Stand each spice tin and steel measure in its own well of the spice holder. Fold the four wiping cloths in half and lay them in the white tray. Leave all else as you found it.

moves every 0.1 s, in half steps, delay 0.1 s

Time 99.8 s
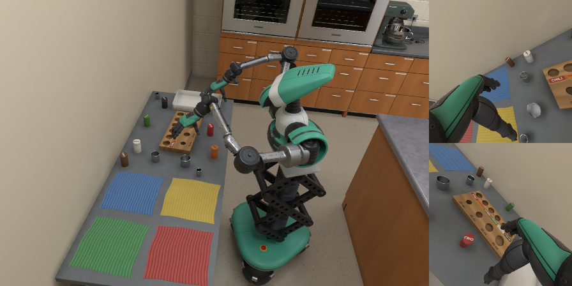C538 R518738665499600500401499485096t515488623i521606624m504606625r487607622l472604602e621678696 L480732571500600500599500514096t515512623i521394624m504394625r487393622l472396602e546715506

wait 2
Li501500500r500511501l500502501
Li502500500m501500500r500542494l502524507
Li502500500m502500500r502563467l506554496
Lr503549448l507560468
Lr502522458l505537455
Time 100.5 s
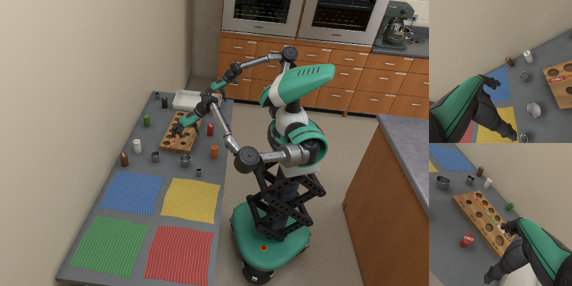C538 R518738665499600500401499485096t515488623i521606624m504606625r487607622l472604602e621678696 L480732571500600500599500515096t515512623i523395624m505394625r489451601l476439605e546715506

Ll501510466
Lr500500496l500500486
Li501502501r500499495l500499494
L505508496500502500500t500494501i500509501m500506500
L512522493500506500500t500489501i500514501m500512500
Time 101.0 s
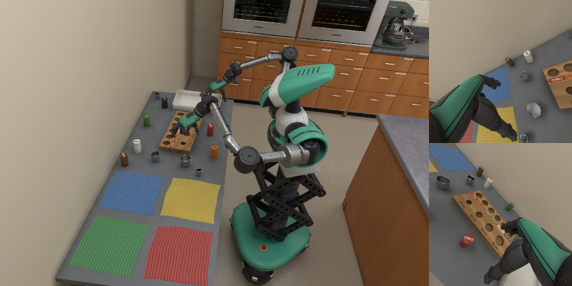C538 R518738665499600500401499485096t515488623i521606624m504606625r487607622l472604602e621678696 L480732571500600500599500514096t515512623i524396625m506394625r490460568l478461561e546715506

L520540487500512500500t500488501i500512500m500512500
L525554484500516500500t500487500i500510500m500512500
L530562480500518500500t500488500i500511500m500512500
L531564482500518500500t500487500i500511500m500512500
L531562482500518500500t500497500i500499500m500501500
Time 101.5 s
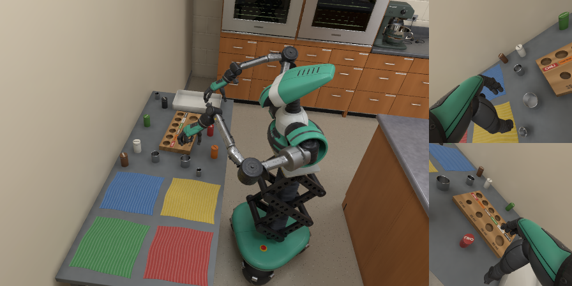C538 R518739665499600500401499485096t515488623i521606624m504606625r487607622l472604602e621678697 L486745567499600500600501502062t515492624i523417626m506414625r490460566l478461560e549723497

L530562480499518498500t500489499i500503499m500504499r500500498l501500499
L530562480500518497500t500499500i500503500m500503500r500500499l501500500e534528455
L531564482502520499500t500497500m500505500
L530558483500518500500t500495500i500503500
L525550484500514500500t501483498i500507499m500507499r500500498l500500498
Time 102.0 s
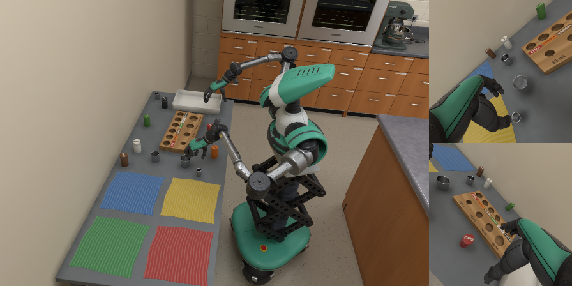C538 R518739665499600500401499485096t515488623i521606624m504606625r487607622l472604602e621679697 L494762562500600500599500484049t515485624i523422626m506420625r490460566l479461560e558732486

L519538488500512500500t500501500i501500500m500501500r500500501l499500500
L514528492500508500500i500498500r500500501l500500501
L508518494500504500500l500500501
hold
hold
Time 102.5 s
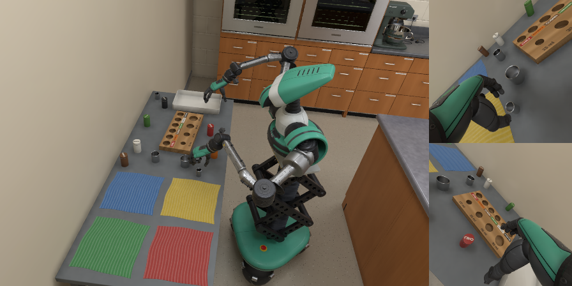C538 R518739665499600500401499485096t515488623i521606624m504606625r487607622l472604602e621678696 L498770560499600500597501477047t515484624i524422625m506422625r490460566l478461560e564736480

hold
hold
L500512500
L500528500
L500536500
L500534500499502498500
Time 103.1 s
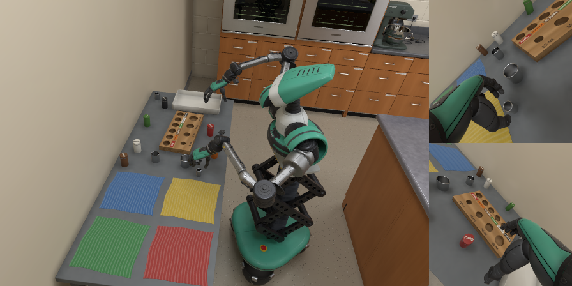C538 R518739665499600500401499485096t515488623i521606624m504606625r487607622l472604602e621678696 L498774560500600500597500477048t515485624i523422625m506422625r490460566l478461560e564737480

L502534499
L503530500502500499500
L500518500
hold
hold
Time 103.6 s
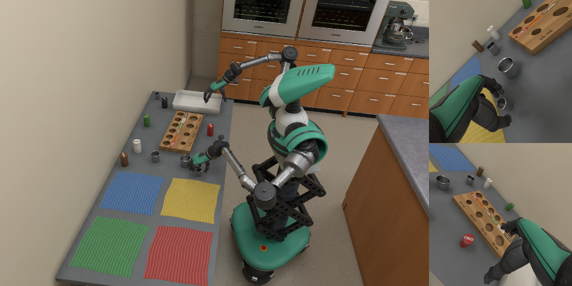C538 R518739665499600500401499485096t515488623i521606624m504606625r487607622l472604602e621678696 L498780560501600500597499477048t515485624i523422625m506422625r490460566l478461560e566741480

hold
Lt500495500i500505500m500505500
hold
Lt500495500m500505500
Lt500496500i500504500m501505500
Lt500496500i500504500m501505500
Lt500496500i500504500m500505500
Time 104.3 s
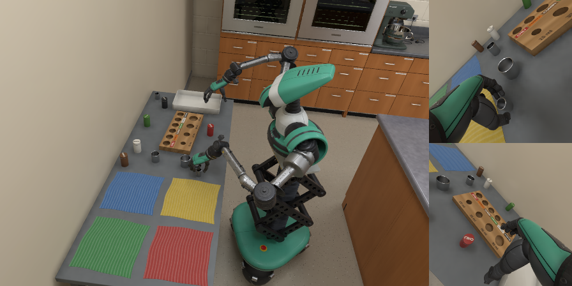C538 R518739665499600500401499485096t515488623i521606624m504606625r487607622l472604602e621678696 L498780560501600500597500477036t515479624i523428625m506428625r490460566l478461560e566741480

Lt500496500i500504500m500505500
Lt500496500i500504500m500505500
Lt500496500i500504500m500505500
Lt500499500i500504500m499500500
Lt500501500i500504500m500499500
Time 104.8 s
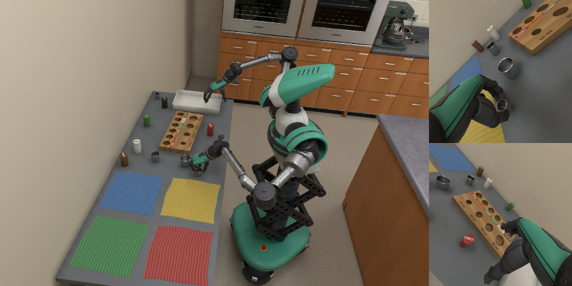C538 R518739665499600500401499485096t515488623i521606624m504606625r487607622l472604602e621678696 L498780560501600500597500477024t515474625i523434625m507435626r490460566l478461560e566741480

Li500504500
Lt500496499i500501500m500502499
Lt500490498i500502499m500505498r500500498l501500498
Lt501490498r500500497
Lt501491498i499503499r500500497l501499497
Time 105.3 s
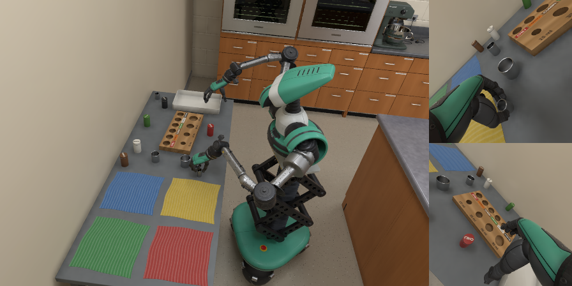C538 R518739665499600500401499485096t515488623i521606624m504606625r487607622l472604602e621678696 L498780560501600500597500477022t515473624i524437625m506435625r490460566l479461559e566741480

Lt501490498i499504499m500505499r500500497
Lt501489497i499505498m500506498r500500497l501500498
Lr500500497l500500498
Lr500500497l500500498
Li499505499l500500498
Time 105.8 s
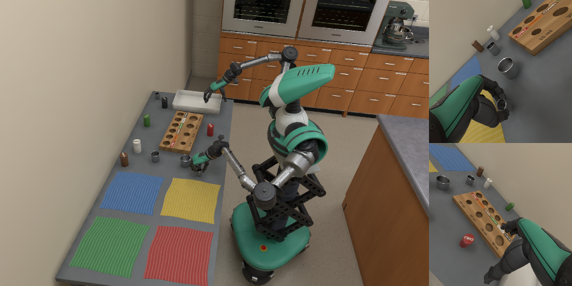C538 R518739665499600500401499485096t515488623i521606624m504606625r487607622l472604602e621678696 L498780560501600500597500477021t516472624i524437625m507435625r490460561l479460555e566741480

Lr500499497l500499498
hold
hold
L500482500r500499499l500499498e496486498
L500464500
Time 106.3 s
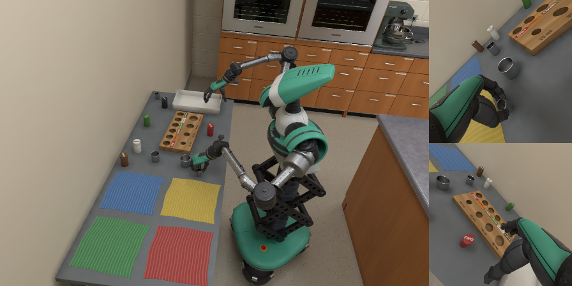C538 R518739665499600500401499485096t515488623i521606624m504606625r487607622l472604602e621678696 L498780560501600500597500477021t516472624i523437625m507435625r490459557l478459553e566741480

L500444500498500501500
L501432504t500489498r499499499
L493428518
L487438532
L479458548
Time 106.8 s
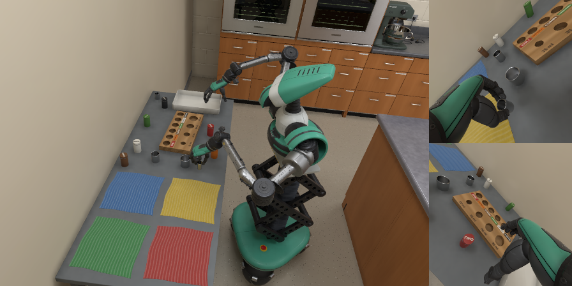C538 R518738665499600500401499485096t515488623i521606624m504606625r487607622l472604602e621678697 L497766561500600500597500477021t516472624i523437625m507435625r490458556l478458551e562735482

L473476560
L470490567e459488558
L472496569e463488560
L472500569t500488497m499507498r500499500e467492562
L472498569t501486496i499506498m499508497e472492566
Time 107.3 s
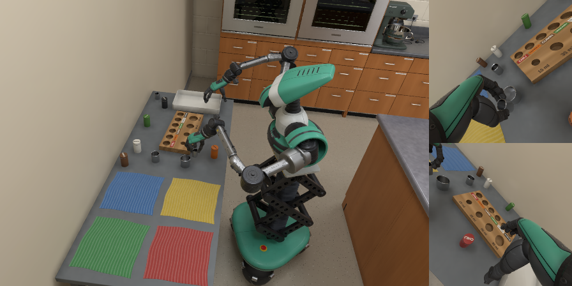C538 R518739665499600500401499485096t515488623i521606624m504606625r487607622l472604602e621678696 L490760577501600499597499476021t516472624i523437625m507435625r490458556l478458551e552731496

L470500567t501485496i499507498e475492566
L469498568t501484495m500509497
L470502567
R500498500 L472498569500500503500
L472498569
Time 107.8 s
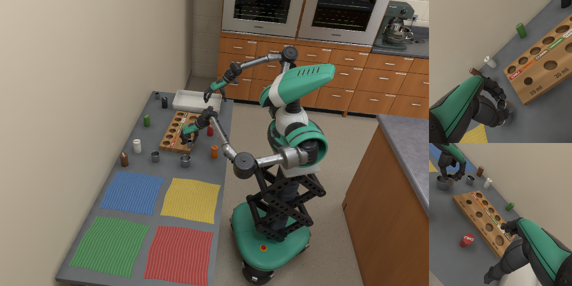C538 R518739665499600500401499485096t515488623i521606624m504606625r487607622l472604602e621678696 L483760595501600499597499476020t516471624i524437625m506435625r490457556l478458551e545729515

L472500569e491474572
L470506567e494460569
L471512562e499460568
L480526543e502474549
L488538524e503492528
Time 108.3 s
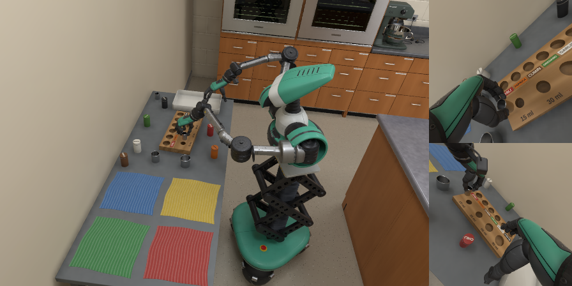C538 R518738665499600500401499485096t515488623i521606624m504606625r487607622l472604602e621678696 L475762613500600499597499476020t516471624i524437625m506435626r490457556l478458551e543721535

L495536506e502502509
L500528500
L502516499
hold
L500498500
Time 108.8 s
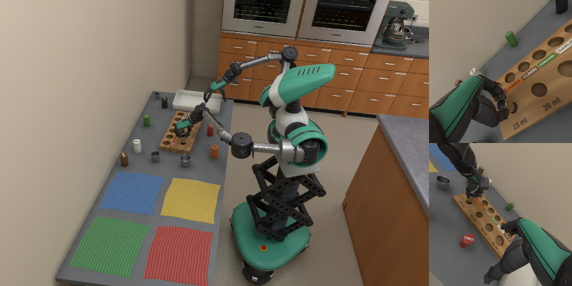C538 R518738665499600500401499485096t515488623i521606624m504606625r487607622l472604602e621678697 L474770617500600499597500476020t516471624i524437625m506435626r490457556l478458551e544721538

hold
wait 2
L500502500
L500506503
L500510503
L500510503
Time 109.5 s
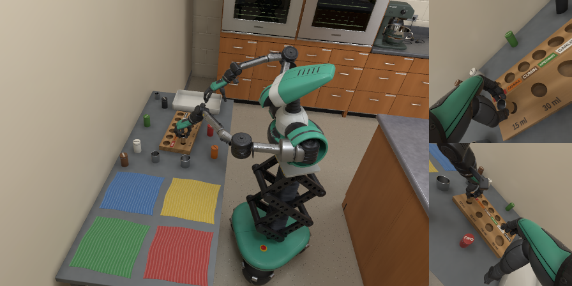C538 R518738665499600500401499485096t515488623i521606624m504606625r487607622l472604602e621678697 L473770617500600499597500476020t516471624i524437625m506435626r490457556l478458551e544722539

L500510500
L500510500
L500508500
L500508500
L500508500
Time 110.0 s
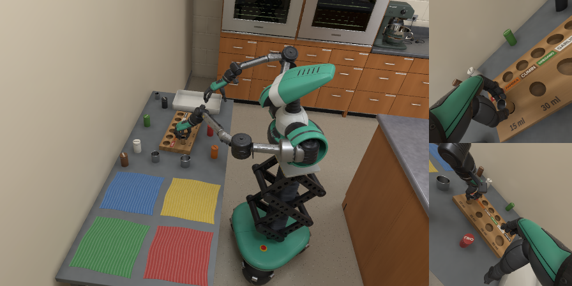C538 R518738665499600500401499485096t515488623i521606624m504606625r487607622l472604602e621678697 L473773617500600499597500476020t516471624i524437625m506435626r490457556l478458551e544723539

L500508500
L500508500t500485496m500510496
L502510499
L502510499
L500508500
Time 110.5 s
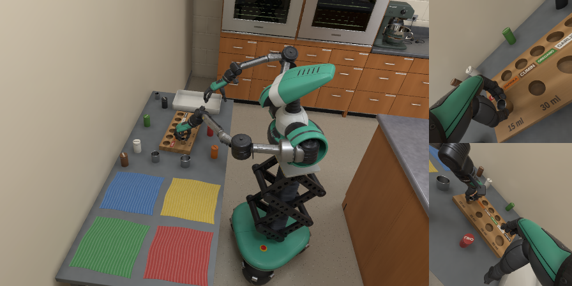C538 R518738665499600500401499485096t515488623i521606624m504606625r487607622l472604602e621678697 L473775617500600499597500476020t515472624i524437625m506435625r490457556l478458551e544724539

L500508500
L500508500
L500508500
L500506500
hold
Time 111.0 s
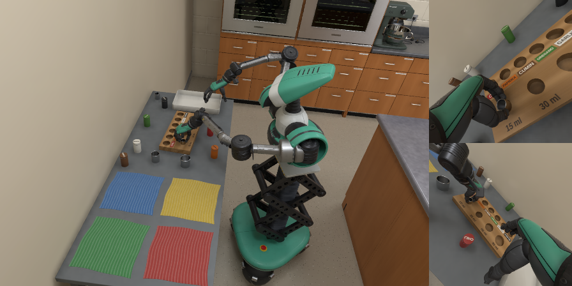C538 R518738665499600500401499485096t515488623i521606624m504606625r487607622l472604602e621678697 L473778617500600499597500476020t515472624i524438625m507435625r490457556l478458551e544725540

hold
L500500500
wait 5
Lt500491498i499504499m500506498
L502500499t500498500i500501500m500501500
Lt500501500i500499500m500499500
Lt500501500i500498500m500498500
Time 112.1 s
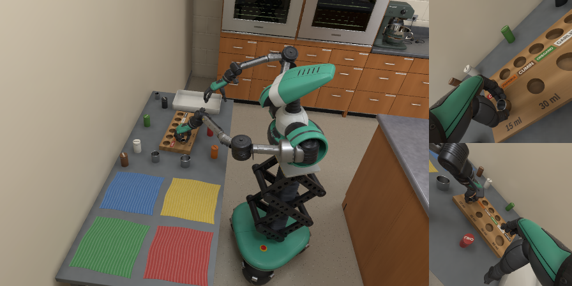C538 R518738665499600500401499485096t515488623i521606624m504606625r487607622l472604602e621678697 L473778617500600499597500476022t515473625i524437625m507435626r490457556l478458551e544725540

Lt500502500i500498500m500498500
Lt500502500i500497500m500498500
Lt500506500i500492500m500494500r500501502l500501502
Lr500503504l500501503
Lr500502506l501503504
Li500498500r500500504l501501505
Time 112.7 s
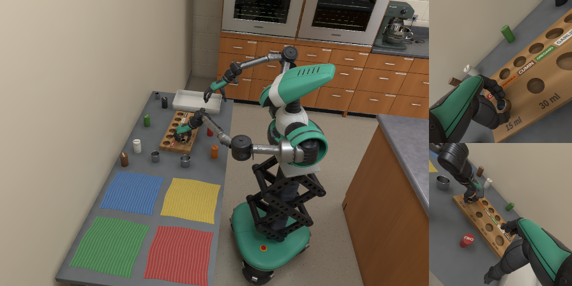C538 R518738665499600500401499485096t515488623i521606624m504606625r487607622l472604602e621678697 L473778617500600499597500476035t515479625i524429625m507428626r490459558l478459552e544726539

Lr500500503
Lr500500502l500500503
Lr500500502
Lr500500502l500500502
Lr500500502
hold
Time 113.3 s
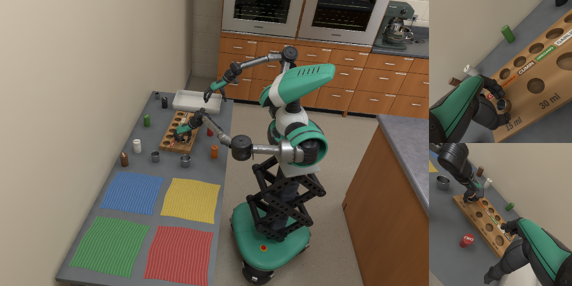C538 R518738665499600500401499485096t515488623i521606624m504606625r487607622l472604602e621678697 L473778617500600499597500476038t515480625i524427625m507427626r490459565l478461559e544726539

hold
L500482500t500504500i500496500m500496500l501500500
L500464500t500509500i500490500m500490500
L502444499t500510500i500490500m500490500
L506436498
L521436492500504500500e494466472
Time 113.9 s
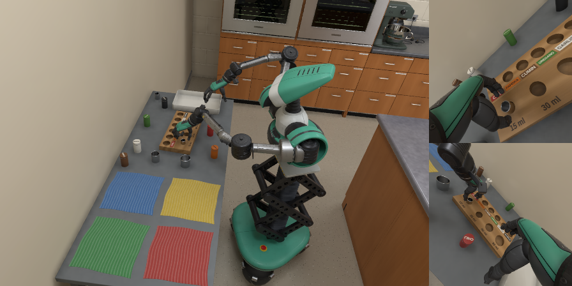C538 R518738665499600500401499485096t515488623i521606624m504606625r487607622l472604602e621678697 L473771617500600499597500476054t515487625i524418625m507418626r490459566l479461559e544723539

L538448484500508500500i500499500e494458449
L555468476502512499500e495468436
L564484472502512499500
L568496471500514497500
L570500473499514498500
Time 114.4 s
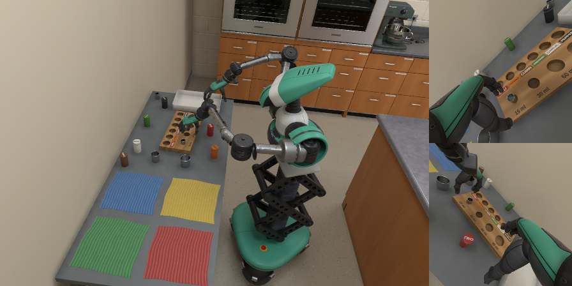C538 R518738665499600500401499485096t515488623i521606624m504606625r487607622l472604602e621678697 L484760612499600500595501469060t515491625i524416625m507416626r490459566l479461559e543715526

L570502473499514498500
L570502473500514497500
L568500471500514497500
L570500470500514497500
L570500473500514497500
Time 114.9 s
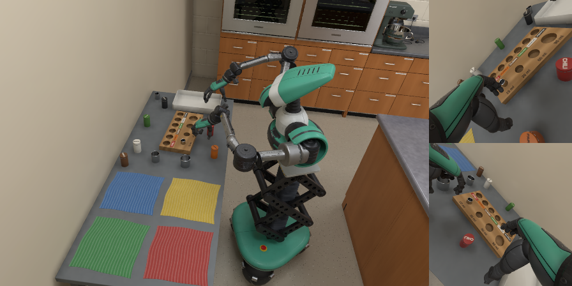C538 R518738665499600500401499485096t515488623i521606624m504606625r487607622l472604602e621678697 L502759605499600500591501458060t515491625i524416625m507416626r490459566l479461559e545717510

L568502474500514500500
L556512478500512500500
L541522484499508498500
L521526492
L508524497
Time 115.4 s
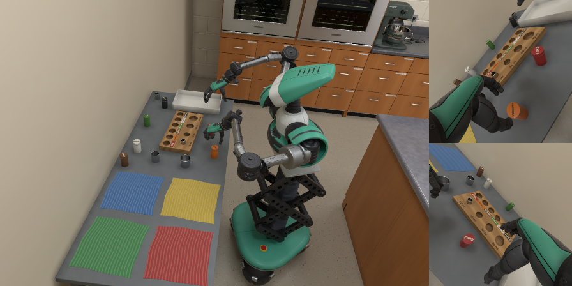C538 R518738665499600500401499485096t515488623i521606624m504606625r487607622l472604602e621678697 L517762598499600500585501448060t515491625i524416625m507416626r490459566l479461559e548719500

L503516500
hold
hold
hold
L498512501
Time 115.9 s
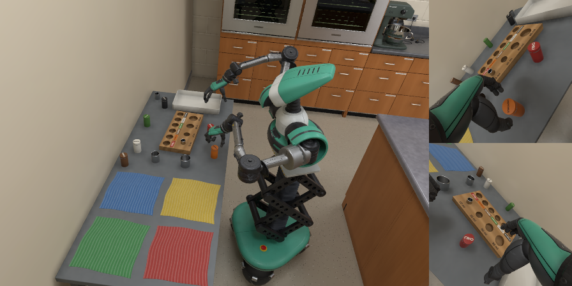C538 R518738665499600500401499485096t515488623i521606624m504606625r487607622l472604602e621678697 L519765598500600500585500448060t515491625i524416625m507416626r490459566l479461559e549721499

L498526501
L501532502
L501532502502500499500
L501532502
L500530500
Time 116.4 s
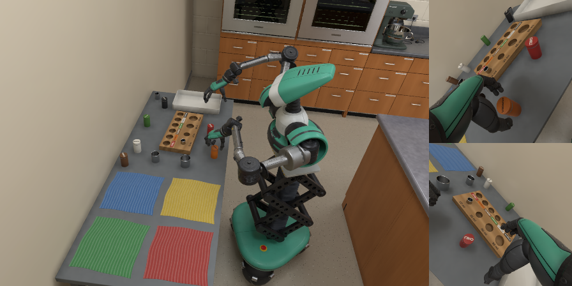C538 R518738665499600500401499485096t515488623i521606624m504606625r487607622l472604602e621678697 L518772598500600501585500448060t515491625i524416625m507416626r490459566l479461559e549724500

L500520500
L500506500
hold
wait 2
Lt500498500i500503500m500503500
Lt500495500i500505500m500505500
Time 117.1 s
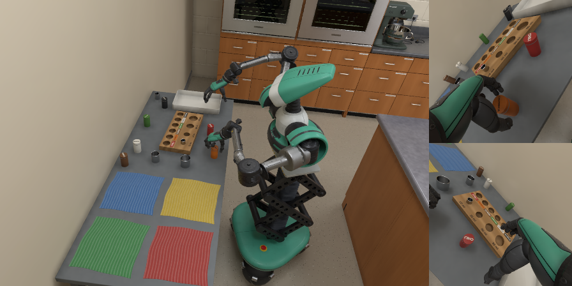C538 R518738665499600500401499485096t515488623i521606624m504606625r487607622l472604602e621678697 L518775599500600501585500448060t515491625i524416625m507416626r490459566l479461559e549726499

Li500505500m500505500
Lt500496500i500505500m500506500
Lt500496500i500505500m500506500
Lt500496500i500505500m500506500
Lt500496500i500505500m500506500
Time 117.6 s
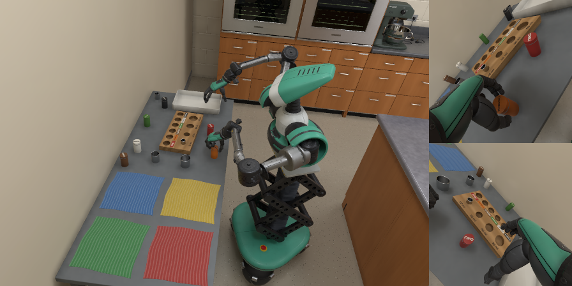C538 R518738665499600500401499485096t515488623i521606624m504606625r487607622l472604602e621678697 L518775599500600501585500448045t515484625i524424625m507425626r490459566l479461559e549726499

Lt500496500i500505500m500506500
Lt500495500i500505500m500506500
Lt499500500i500505500m500501500
Li500505500
Li500505500
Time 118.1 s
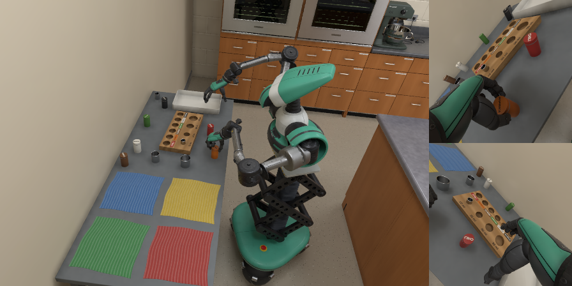C538 R518738665499600500401499485096t515488623i521606624m504606625r487607622l472604602e621678697 L518775599500600501585500448036t515482625i524432625m507430626r490459566l479461559e549726499

Lt501493499i500501500m500504499
Lt502486498i499503499m499507498r500500498l500500498
Lt502481496i499505498m499509497r500500497
Lt501486497m500507497r500500497l501500497
Lr500500497
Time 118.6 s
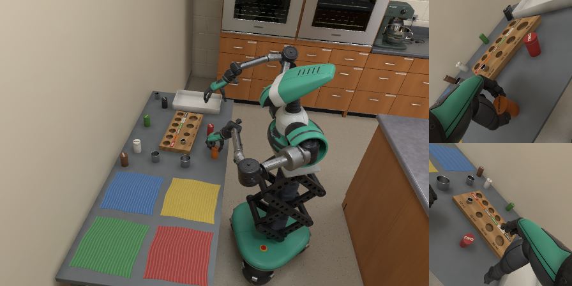C538 R518738665499600500401499485096t515488623i521606624m504606625r487607622l472604602e621678697 L518775598500600501585500448033t515480624i524432625m506431626r490459563l479461558e549726499

Lr500500497l501499498
Lr500500497l500500498
hold
Lr500499497l500500498
hold
Lr500499498l500499498
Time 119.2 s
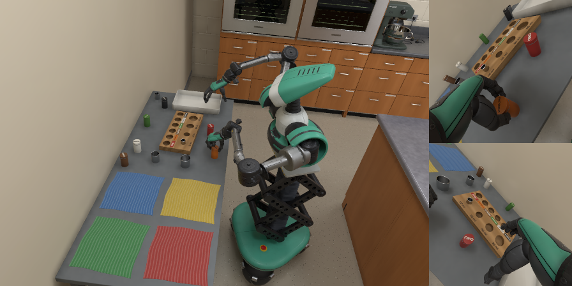C538 R518738665499600500401499485096t515488623i521606624m504606625r487607622l472604602e621678697 L518775599500600501585500448033t515480624i524433625m507431625r490459559l479460554e549726499

hold
Rr500499500 Lr500499498l500499498
Ri501500500m501500500r500480501l501492504
Ri502500500m502500500r501448487l503463506
Ri502500500r502438457l507439486
Rr502460447l506448460
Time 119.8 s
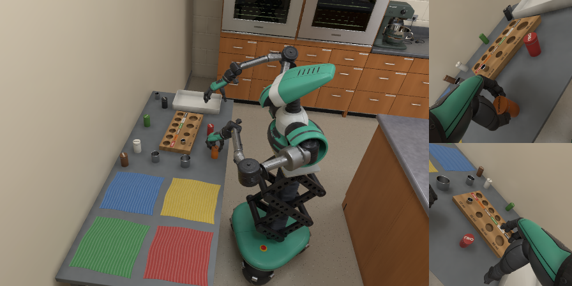C538 R518738665499600500401499485096t515488623i523605624m505606625r488566616l474578609e621678697 L518775599500600501585500448033t515480624i524433625m507431625r490458556l478459551e549726499

Rl504475456
Rr501499488l500497472
Rr500500498l500500492
Rt500502501i500494501m500497500r500500497l500501496 L500496500
R499504496t500508501i500489501m500492500 L500480500
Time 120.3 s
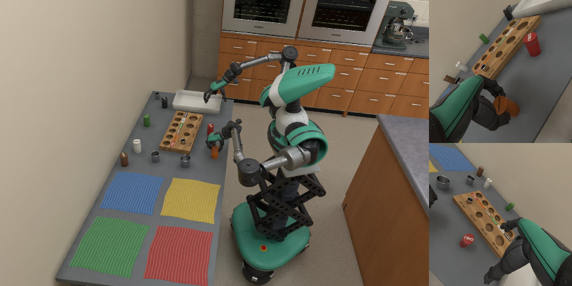C538 R518738665499600500401499485096t515488623i523605624m506606625r490540569l478538562e621678697 L518775599500600501585500448033t515480624i524433625m507431625r490458556l478459551e549726499

R498508491t500511501i501486501m500488500 L500462500
R497512490500498500500t500512501i501488500m500488500 L500442497e496466498
R498514487t500512500i500490500m500488500 L501430492
R496516485500498500500t500510500i500496500m501494500 L498432471500496500500t500485498i499506499m499508498r499499500l500499500
R495516484500496500500t500505500i500497500m501495500 L497446450500492500500t500483497i499507498m499509497
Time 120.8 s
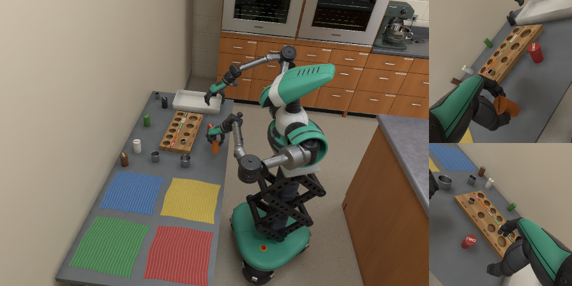C538 R517741662499600500401499484068t515505625i524586626m506589625r490540566l478539560e619678697 L518762597500600501585500448033t515480624i524433625m507431625r490458556l478459551e549720499

R496518481t500503500m500498500 L497464432499488498500t501482496i499508498
R497518482500498500500t500511500i499493500m500494500r500501498l501500498 L496480425499488498500m500510497
R496516485500498500500t500502500i500499500m500499500r500500499l501500500 L495488424500488500500
R496516485500498500500t500499500i500502500m500499500 L497488422498486501500e541492442
R495516484500498500500r500500501 L497488422497486500500e544488445
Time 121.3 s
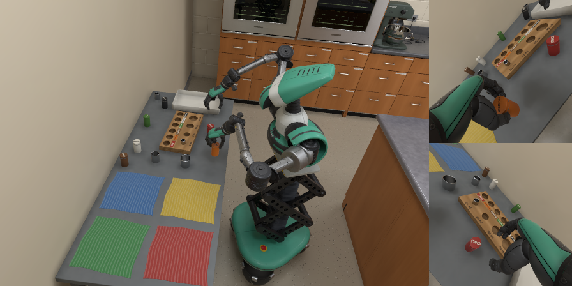C538 R516746658500600500402500481055t515513625i523582626m506584625r490540565l479539559e615677698 L517755579500600501590500457033t515480624i524433625m506431626r490457556l478458551e556718485

R496518485500498500500 L497490422499488498500e546492448
R496518485500498500500t500499500 L497490422500488500500e550496450
R495518484500498500500 L496490421500486500500
R495516484500498500500 L494486422500486500500
R496516485500496500500 L497490422499488498500
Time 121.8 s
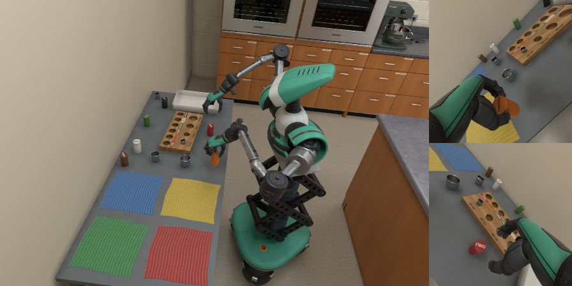C538 R515751654500600500402500479060t515510625i524585626m506584625r490540566l479539560e609677699 L516752558500600501595500469033t515480624i524433625m506431626r490457556l478458551e569716471

R496516485 L497490422499488498500
R496518485 L497488422500488500500
R498520487500498500500 L495488424498486501500
R497520490 L495488424498486501500
R497520492 L496488421499488498500
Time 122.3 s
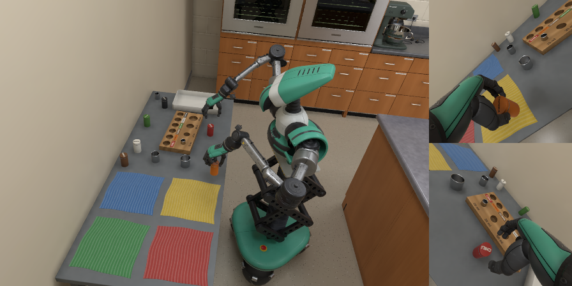C538 R514756650500600500403500477060t515510625i524585626m506584625r490540566l479539560e604678700 L515750537500600500598500481033t515480624i524433625m506431626r490457556l478458551e584716462

R498522494 L496488421499488498500
R499522496500498500500 L496488421498486501500e552490483
R502522499 L498490424500488500500
R500520500 L497490432500490500500
R500518500 L498492444499490498500
